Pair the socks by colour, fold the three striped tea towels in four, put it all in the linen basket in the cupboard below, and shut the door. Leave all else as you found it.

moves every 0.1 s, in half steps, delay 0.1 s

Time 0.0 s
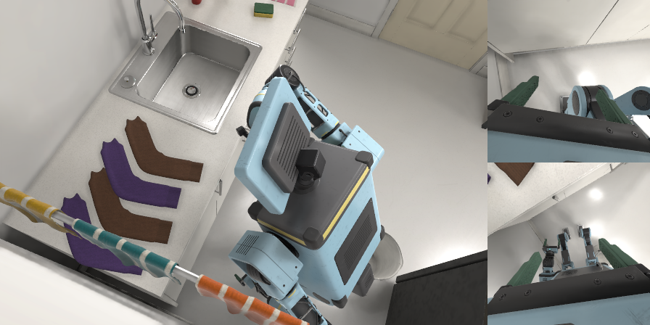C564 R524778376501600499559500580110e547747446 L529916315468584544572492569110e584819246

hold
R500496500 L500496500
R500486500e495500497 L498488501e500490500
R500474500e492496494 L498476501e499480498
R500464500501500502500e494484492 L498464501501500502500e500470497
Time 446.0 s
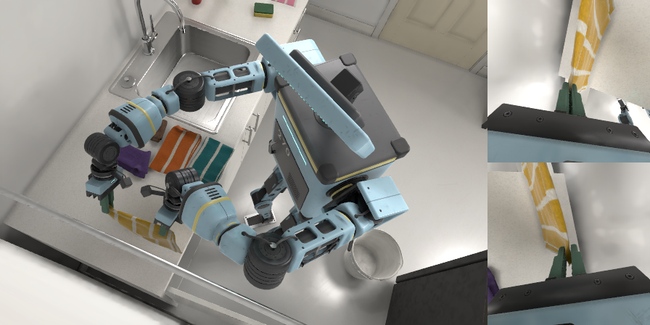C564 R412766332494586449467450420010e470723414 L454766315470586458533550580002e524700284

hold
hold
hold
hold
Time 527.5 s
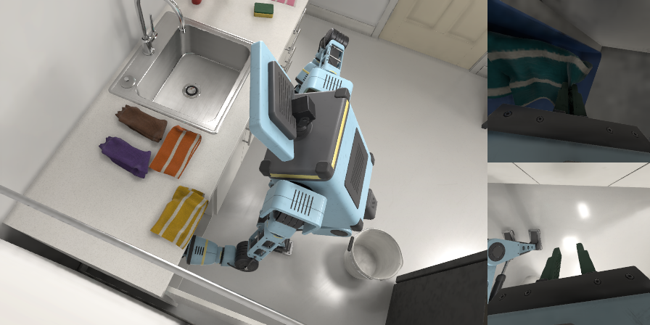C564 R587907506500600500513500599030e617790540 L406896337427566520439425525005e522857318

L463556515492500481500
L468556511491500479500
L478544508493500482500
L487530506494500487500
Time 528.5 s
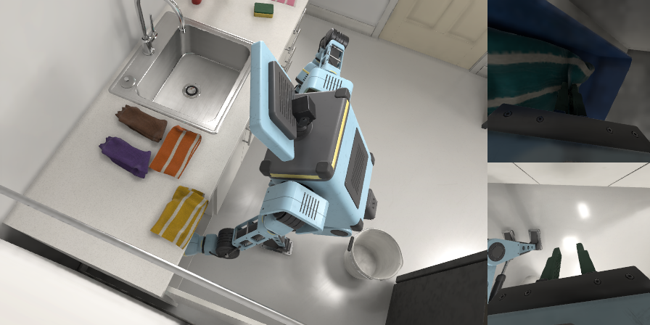C564 R587907506500600500513500599030e617790540 L397908340439578515428437530005e506849327

L500524503496500493500
L501528504497500490500
L501532504498500488510
L503528503498502491507
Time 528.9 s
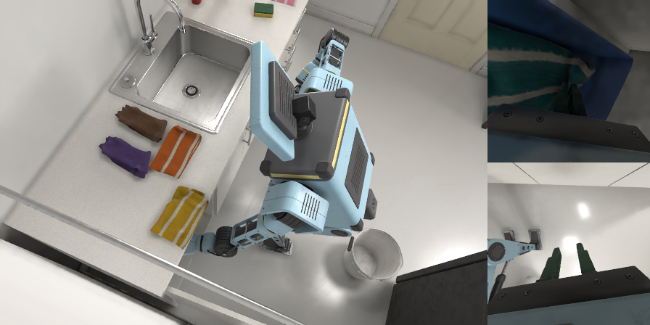C564 R587907506500600500513500599030e617790540 L396909341441579514426439530005e502847329

L503526503498502494519
L500524503
L498520504499500496526
L503524503
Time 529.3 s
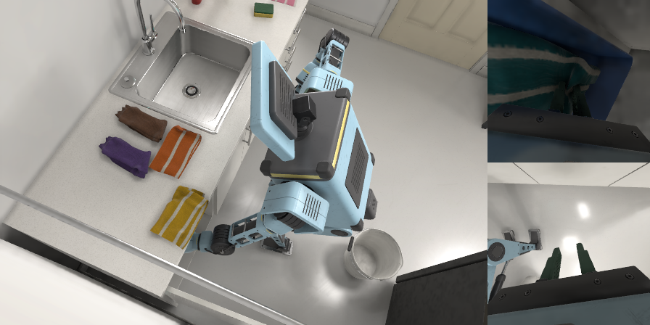C564 R587907506499600500513500599030e617790540 L394907342441579515426440531027e500845330

L506526501499500493506
L512508498502500499500
L517490496502500506506
L518470493502500509500e540528470
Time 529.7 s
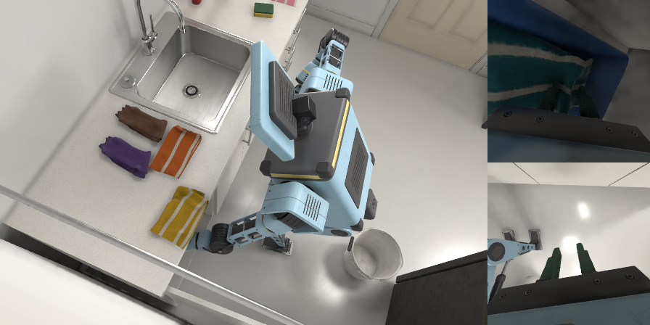C564 R587907506500600500513500599030e617790540 L394906342441579515426439530039e503847328

L516454494505500512500e537522467
L515450496505500512500
L513456494506500511500
L509474498
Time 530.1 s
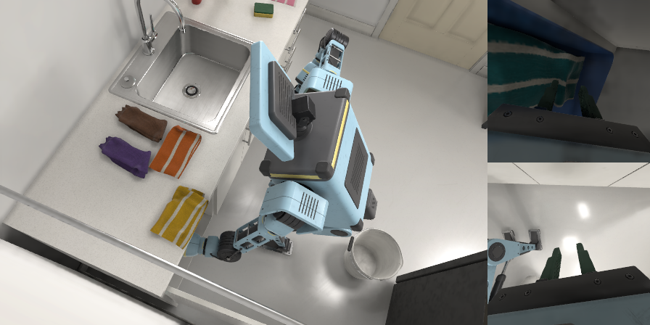C564 R587907506500600500513500599030e617790540 L397897341435574517431433528040e510851322

L503492497501500502503
hold
hold
hold
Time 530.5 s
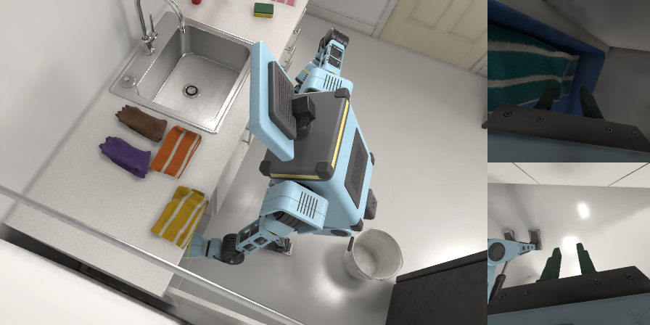C564 R587907506500600500513500599030e617790540 L398895340434573518433431527043e511851322

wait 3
L498498501
L496494501
L496494501
hold
hold
